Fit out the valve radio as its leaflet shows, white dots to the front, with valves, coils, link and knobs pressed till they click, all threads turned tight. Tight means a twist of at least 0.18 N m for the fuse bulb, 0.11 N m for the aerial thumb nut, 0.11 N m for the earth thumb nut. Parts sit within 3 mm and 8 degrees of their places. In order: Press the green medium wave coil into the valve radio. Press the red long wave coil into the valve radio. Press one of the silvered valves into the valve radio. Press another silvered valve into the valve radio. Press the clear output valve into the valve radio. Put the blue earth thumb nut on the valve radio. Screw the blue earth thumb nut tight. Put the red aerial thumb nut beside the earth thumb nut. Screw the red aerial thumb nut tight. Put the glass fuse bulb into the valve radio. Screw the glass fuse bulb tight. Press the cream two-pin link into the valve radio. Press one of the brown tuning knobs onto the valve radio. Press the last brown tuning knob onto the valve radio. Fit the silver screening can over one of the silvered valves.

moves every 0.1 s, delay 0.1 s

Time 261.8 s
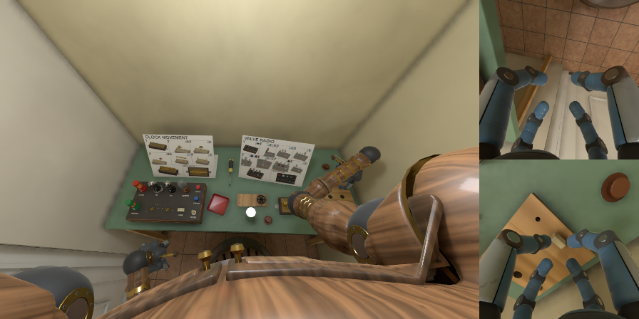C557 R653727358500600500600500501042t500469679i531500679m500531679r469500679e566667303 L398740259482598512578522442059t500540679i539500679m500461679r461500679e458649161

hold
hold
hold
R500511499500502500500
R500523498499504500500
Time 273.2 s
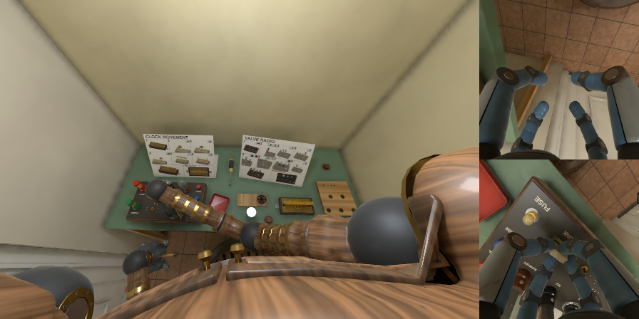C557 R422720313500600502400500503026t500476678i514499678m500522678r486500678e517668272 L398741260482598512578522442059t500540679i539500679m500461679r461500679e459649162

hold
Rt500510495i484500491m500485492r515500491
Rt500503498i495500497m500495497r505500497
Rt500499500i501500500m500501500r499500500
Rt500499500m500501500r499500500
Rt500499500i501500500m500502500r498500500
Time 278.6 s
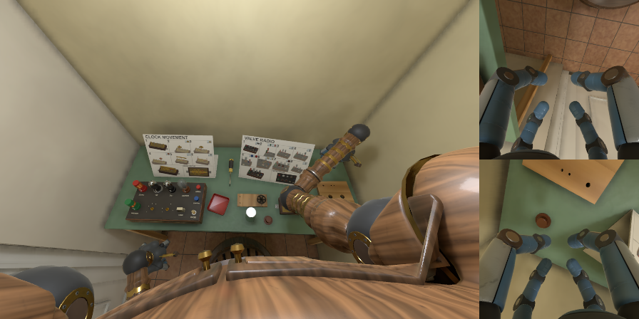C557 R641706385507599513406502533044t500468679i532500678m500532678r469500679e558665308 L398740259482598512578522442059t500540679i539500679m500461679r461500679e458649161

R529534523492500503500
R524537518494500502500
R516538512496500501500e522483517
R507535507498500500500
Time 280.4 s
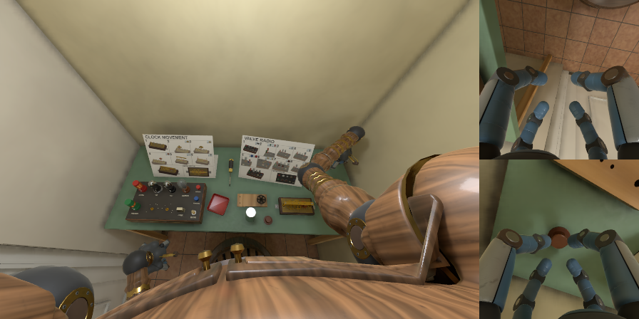C557 R654732395500600500405500533044t500468679i532500678m500532678r469500679e576650327 L398740259482598512578522442059t500540679i539500679m500461679r461500679e458649161

R500522499
R500517499501500500500
R499511499
R499505499
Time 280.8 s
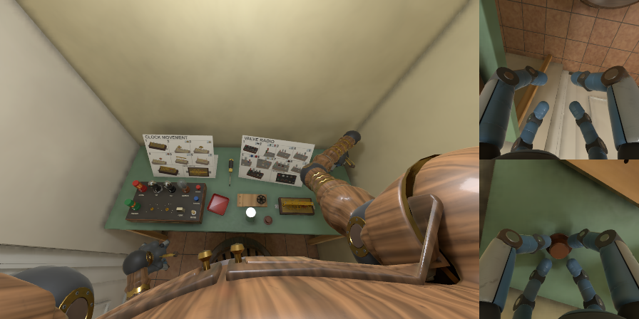C557 R654741395500600500405500533044t500468679i532500678m500532678r469500679e579650326 L398740259482598512578522442059t500540679i539500679m500461679r461500679e458649161

R499501499
hold
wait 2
Rt500502500i499500500m500498500r503500500
Rt500505500i497500500m500496500r505500500
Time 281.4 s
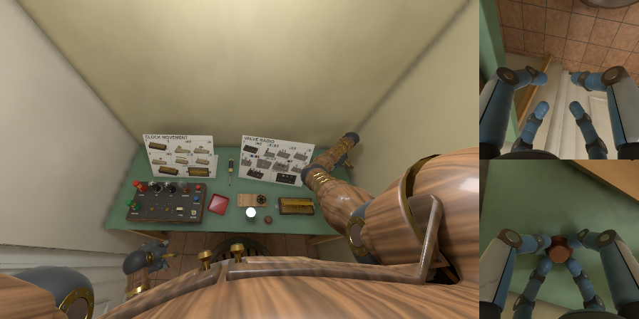C557 R654743395500600500405500533044t500468679i532500678m500532678r469500679e579650326 L398740259482598512578522442059t500540679i539500679m500461679r461500679e458649161

hold
Rt500505500i496500501m500496500r505500500
Rt500505500i496500501m500496500r505500500
Rt500505500i496500500m500496500r505500500
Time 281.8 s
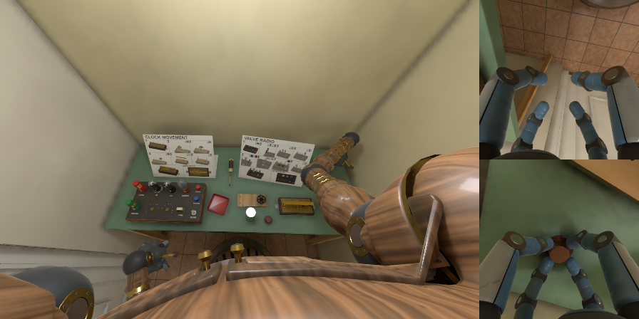C557 R654743395500600500405500533034t500474679i529500679m500527679r474500679e579650326 L398740259482598512578522442059t500540679i539500679m500461679r461500679e458649161

Rt500505500i494500500m500495500r505500500
Rt500499500i494500500m500501500r500500499
Rt500504498i495500498m500495498r506500497
Rt500510494i487500492m500486492r515500492
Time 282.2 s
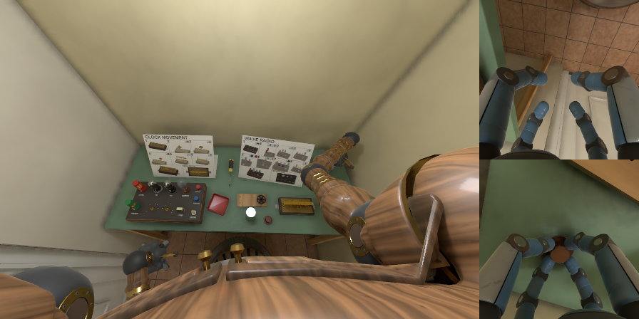C557 R654743395500600500405500533031t500476680i525500680m500527680r475500680e579650326 L398740259482598512578522442059t500540679i539500679m500461679r461500679e458649161

Rt500513493i484500490m500482490r519500490
Rt500512494m500483491
R500497499i485500492m500484492r517500491
R499491499
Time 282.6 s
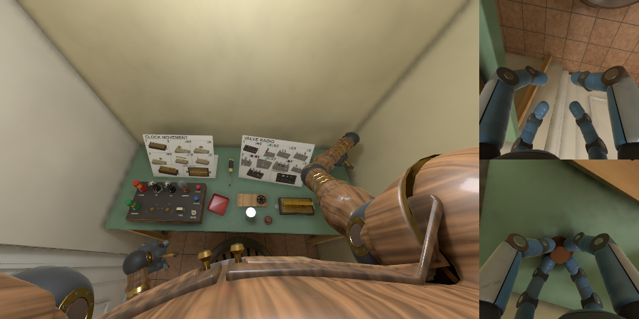C557 R654743395500600500405500533027t500478678i524500678m500525678r477500679e579650326 L398740259482598512578522442059t500540679i539500679m500461679r461500679e458649161

R499481499
R497464497501500499500e485503500
R494449495503500498500i484500492m499483492r518500491e477507496
R487445490505500497500t500513493i481501490m499481490r520499489e472514487
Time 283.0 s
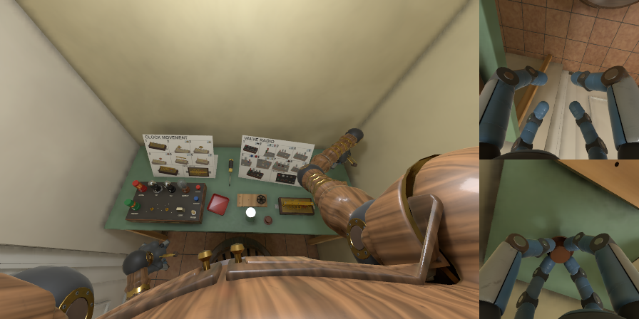C557 R654732395501600502406501533027t500478678i524500678m500525678r477500679e575651326 L398740259481598512578522442059t500540679i539500679m500461679r461500679e457649161

R482449485506500496500t500515492i478501488m499478488r523499487e471518480
R475457480507500496500t500516492m499477488
R469464476508500495500
R466472474508501496500
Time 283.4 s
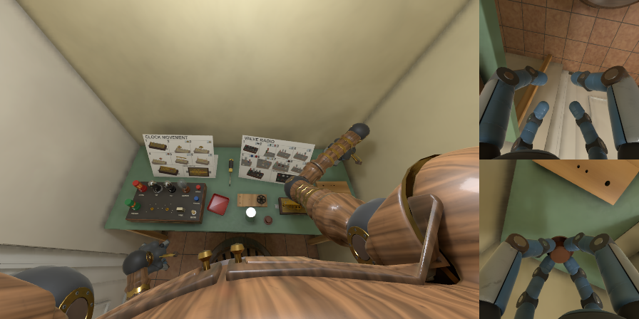C557 R645711388509599513406504533027t500478678i524500678m500525678r477500679e563660316 L398740259482598512578522442059t500540679i539500679m500461679r461500679e458649161

R465481473508501497500
R465488473507500498500
R465491475506500499500
R466493479505501500500
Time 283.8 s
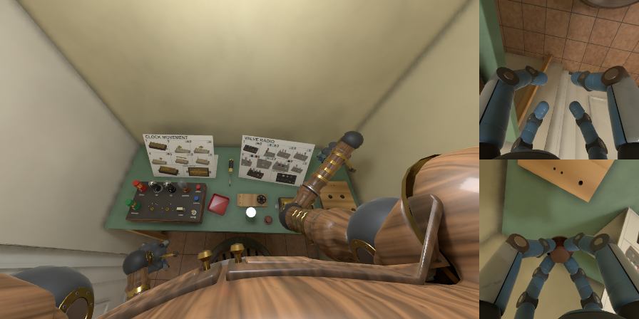C557 R630702378515596525406506535027t500478679i524500678m500525678r477500679e556672291 L398740259482598512578522442059t500540679i539500679m500461679r461500679e458649161

R466495481504500501500
R462495480503500502500
R454495478502501503500
R448496477501501505500
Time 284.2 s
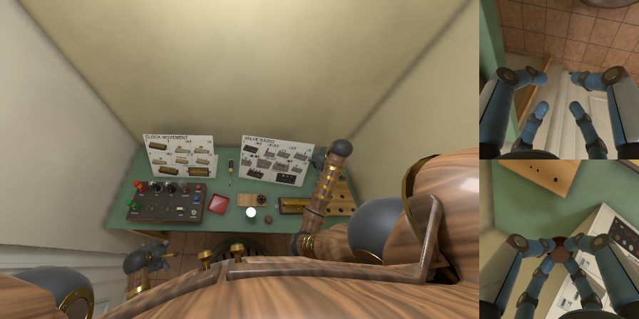C557 R614700370516594530407504537027t500478679i524500678m500525678r477500679e565677264 L398740260482598512578522442059t500540679i539500679m500461679r461500679e458649161

R444497478501500506500
R441497480500500507500
R440498482500500507500
R441499483500501507500
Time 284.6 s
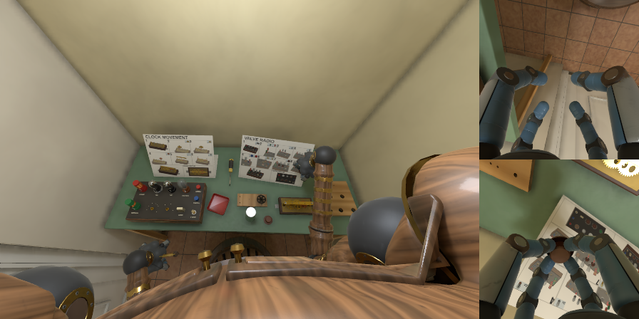C557 R589698361510594532407497538027t500478679i524500678m500525678r477500679e576676246 L398740260482598512578522442059t500540679i539500679m500461679r461500679e458649162

R441499483499501507500
R440499484499501507500
R440499485499501507500
R440500485499500508500
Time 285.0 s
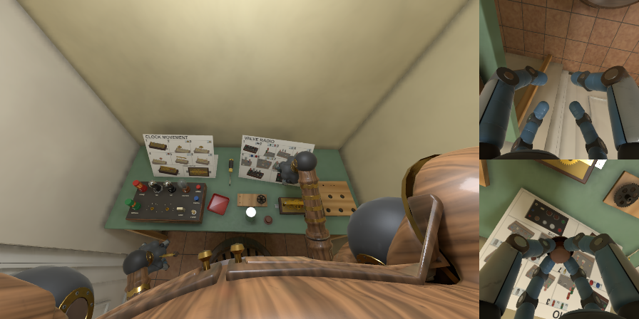C557 R563697354503595532409489540027t500478679i524500678m500525678r477500679e579674239 L398740260482598512578522442059t500540679i539500679m500461679r461500679e458649162

R440500486499500508500
R439500486498501507500
R439500487498501507500
R440501488498501507500e494502511
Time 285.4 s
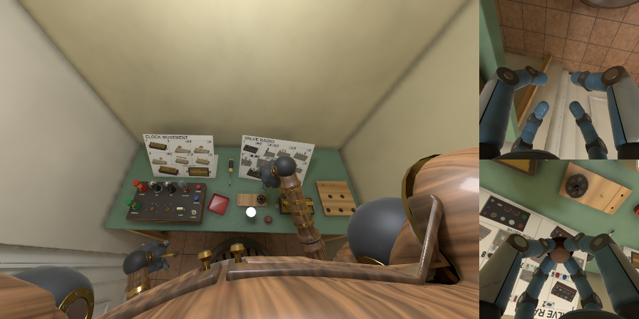C557 R537697348494595530411481541027t500478679i524500678m500525678r477500679e578674239 L398740260482598512578522442059t500540679i539500679m500461679r461500679e458649162

R440501487497501507500i479500488m500477487r523501487e492503513
R440501487497501507500
R441501487497501507500
R441501487497500507500
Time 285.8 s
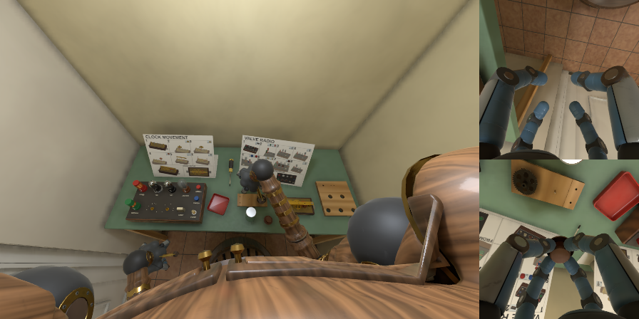C557 R510698342485595527414474544027t500478678i524500678m500525678r477500678e574676245 L398741260482598512578522442059t500540679i539500679m500461679r461500679e458649162

R441501487498500506500
R441501487497501505500
R441501487497501505500
R441502487497501505500
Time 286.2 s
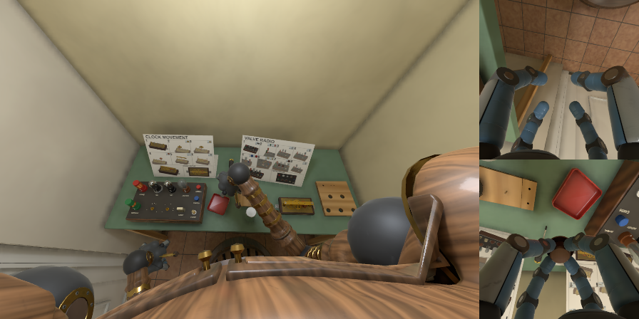C557 R484698336479595524417470547027t500478678i524500678m500525678r478500678e566677252 L398741260482598512578522442059t500540679i539500679m500461679r461500679e458649162

R441503486496501504500
R441503486495501502500
R441503486494501499500
R441504486493501497500
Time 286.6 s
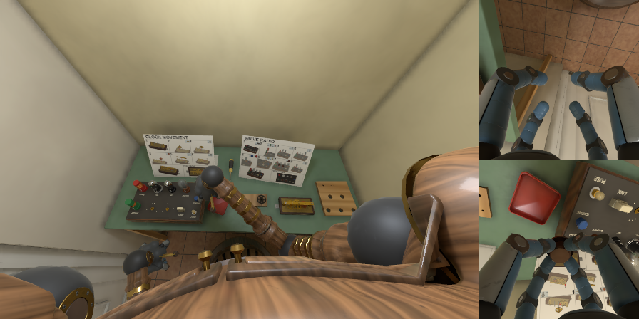C557 R457700330477596518419471550027t500478678i524500678m500525678r478500678e553677262 L398741260482598512578522442059t500540679i539500679m500461679r461500679e458649162

R441505486492501494500
R441506486492501492500
R441507485493500492500e442480524
R442508484494501492500e442477518
